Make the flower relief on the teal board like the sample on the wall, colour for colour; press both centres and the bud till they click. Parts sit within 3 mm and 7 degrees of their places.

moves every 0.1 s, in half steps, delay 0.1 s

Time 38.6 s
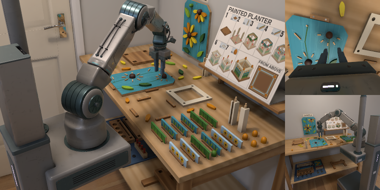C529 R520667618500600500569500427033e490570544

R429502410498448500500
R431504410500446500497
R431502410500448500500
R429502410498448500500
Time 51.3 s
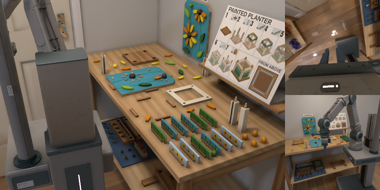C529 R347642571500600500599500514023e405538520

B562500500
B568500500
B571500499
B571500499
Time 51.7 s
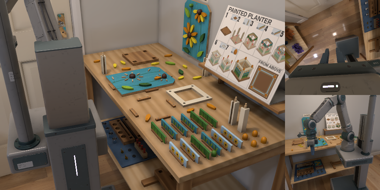C529 R339642596500600500599500514023e398538544

B569500499
B566500500
B561500500
B553500500
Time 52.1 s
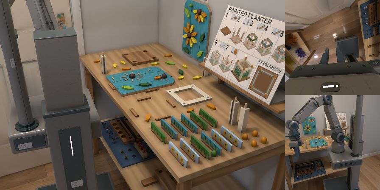C529 R331642623500600500599500514023e389538571

B543500500
B533500500
B522500500
hold
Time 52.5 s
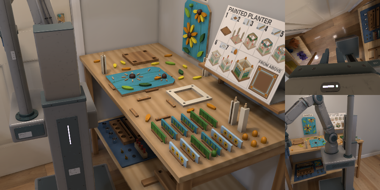C529 R325642639500600500599500514023e384538589

B502500495
B499500487
B500500475
R500500504500502500500 B500500463
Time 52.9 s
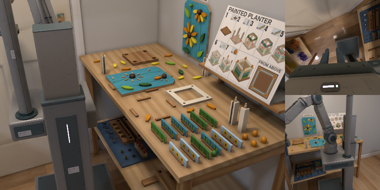C529 R327642641500600500599500512023e383538591

B500500453
R502500502 B500500445
B500500437
B500500430
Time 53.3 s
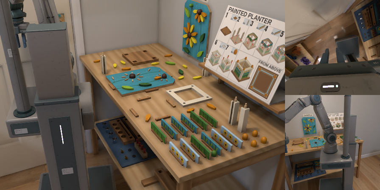C529 R340642652500600500600500497023e388538594

B500500424
B500500420
B500500416
R502500500 B500500414
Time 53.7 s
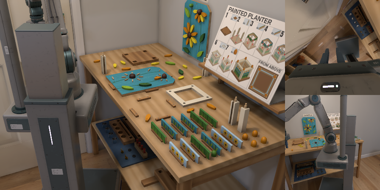C529 R363642665500600500597500476023e397538597

B500500413
B500500414
B500500417
B500500421
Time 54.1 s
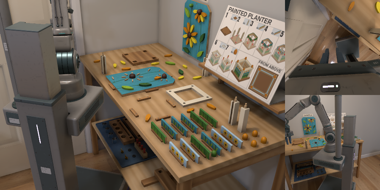C529 R392642672500600500588500453023e409538599

B500500427
B500500433
B500500441
R498500500 B500500449
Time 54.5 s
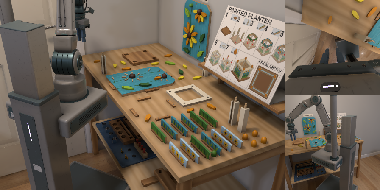C529 R417642673500600500577500436023e419538598

B500500459
B500500470
B500500481
R498498500
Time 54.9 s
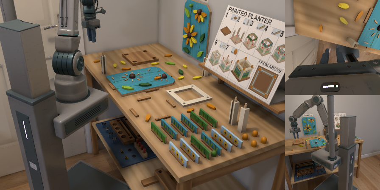C529 R430642672500600500570500428023e424538596

hold
R498500500
hold
hold
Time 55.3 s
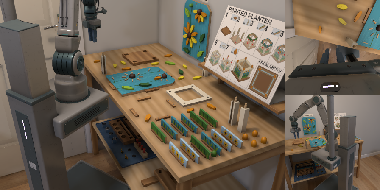C529 R430642672500600500569500428023e425538596

hold
R515502494
R535506490500500500504
R560512483
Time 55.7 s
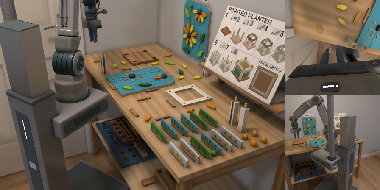C529 R432642671500600500569500428023e425538596

R580516476
R595520470
R605522469500500500503
R609522469
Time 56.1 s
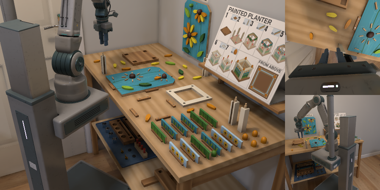C529 R448646666500600501569501428030e429538595

R609522467
R609522467500502498500
R607522469
R607524469
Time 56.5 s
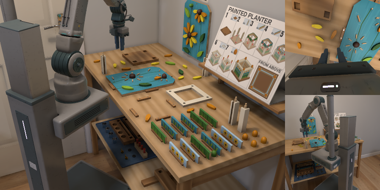C529 R471650660500600500569500427030e436540596

R607522469
R607522467
R607522467
R607522467
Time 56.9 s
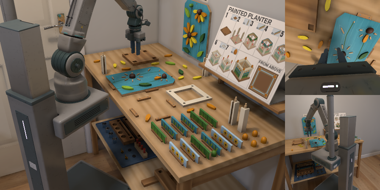C529 R492655653500600500569500427030e446543598

R607522467500502500500
R607522467
R607522469
R607522469
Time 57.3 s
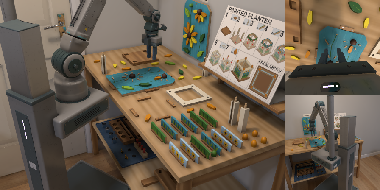C529 R514660647499600500568501427030e458549600

R607524467
R607524467500502498500
R605526467
R599532470
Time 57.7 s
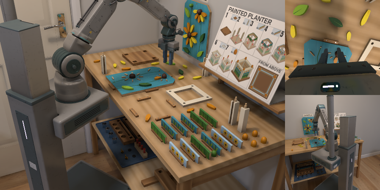C529 R536664641500600500568500426030e472558600

R589538473
R566542480
R541542489
R518532496
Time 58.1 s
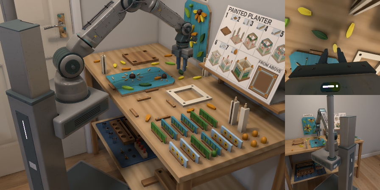C529 R552672636500600500568500426030e484569600

R506518499
R500506500
hold
hold
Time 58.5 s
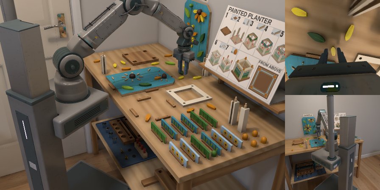C529 R554676635500600500568500426030e486572601

R498500500
hold
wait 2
R502508498
R502518496
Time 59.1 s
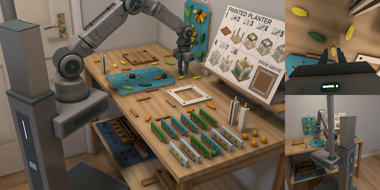C529 R554676635500600500568500426030e486572601

R502526496
R502528498
R500524500
R500516500
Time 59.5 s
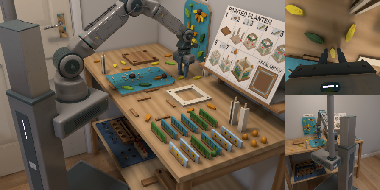C529 R554680635500600500568500426030e488574601

R500508500
hold
hold
R500498500500500500470
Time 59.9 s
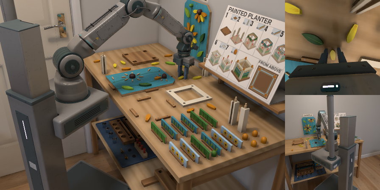C529 R554683635500600500568500426030e488576602

hold
hold
hold
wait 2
R500484500
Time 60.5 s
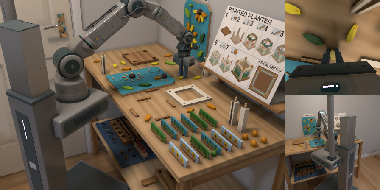C529 R554682635500600500568500426018e488575602

R498464498500502500500
R493448495500520500500
R487444492500540500500
R481454492500556502500
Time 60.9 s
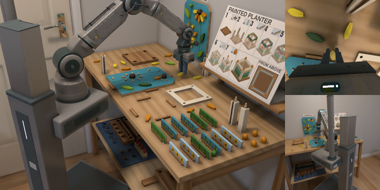C529 R553675634500600500561500420018e486572601

R479468491500564502500
R476480487500570500500
R476484487500570500500
R474486487500570500500
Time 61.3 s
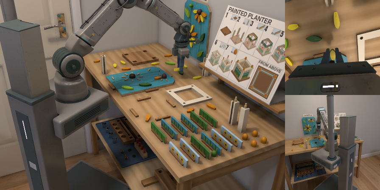C529 R549669632500600500519500402018e480566602

R474490485500570502500
R472494485500570502500
R472496485500570500500
R472498485500570500500
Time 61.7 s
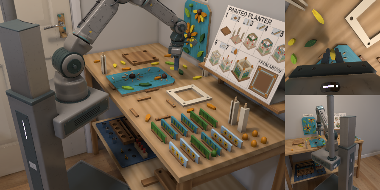C529 R544667629500600500469500405018e474562604

R472498485500570500500
R472498485500570500500
R472502485500570500500
R472504485500570500500
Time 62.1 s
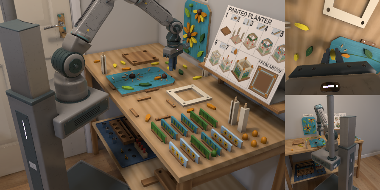C529 R538667626500600500427500431018e468558606

R472502485500570500500
R470502486500570500500
R470504486500570500500
R472506485500570500500
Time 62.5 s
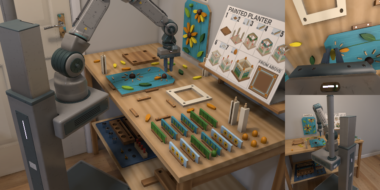C529 R532667623500600500403500475018e463556609

R474506485500570500500
R472510483500566502500
R470514484500562502500
R472522483500548500500
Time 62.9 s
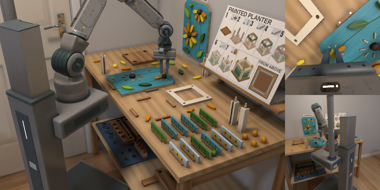C529 R526669619500600500403500523018e458555611

R476528487500534500500
R487526492500518500500
R496518497
hold
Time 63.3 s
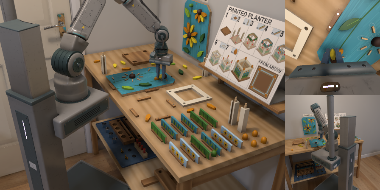C529 R522674617500600500410500543018e457556613

hold
R500500500
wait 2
R502506500
R502514500
R502516500
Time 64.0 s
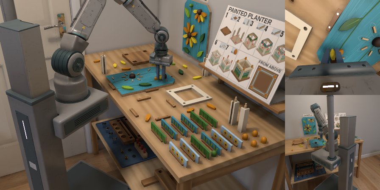C529 R522675617500600500410500543018e457557614

R500514500
R500514500
R500514500
R500510500
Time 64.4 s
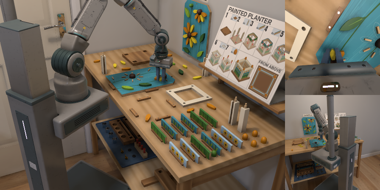C529 R522678617500600500410500543018e459558615

hold
hold
R500504500500502500510
R500504500500502500505
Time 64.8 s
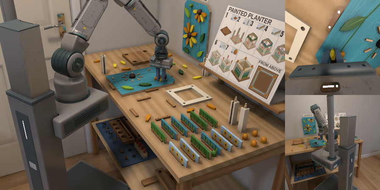C529 R523679617500600500410500543018e459559615

hold
hold
R500490500
R500476500
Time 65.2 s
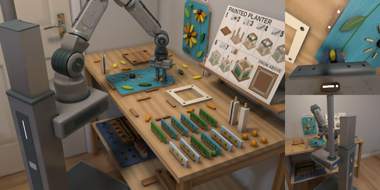C529 R523679617500600500410500544023e460559615

R507456509500496500500
R521444526500490500500
R540446546500482500503
R552464560500472500500
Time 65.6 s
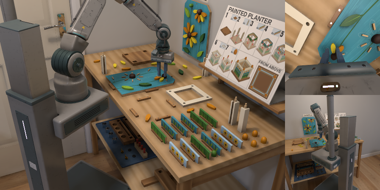C529 R525670621500600500408500539023e457556614

R559482569500464500505
R563494573500462500500
R563502573500462500504
R563508573500462500500
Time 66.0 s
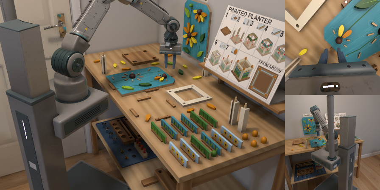C529 R537666635500600500401500516033e462562617

R561512571500464498504
R559518569500466498500
R550528560502474500500
R535536540502484500500
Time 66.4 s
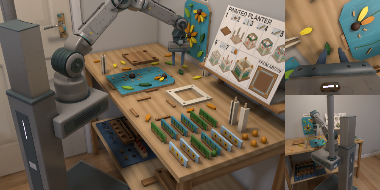C529 R550669649500600499400500490037e472575622

R519534522
R507522509
R502512502500500500500
hold
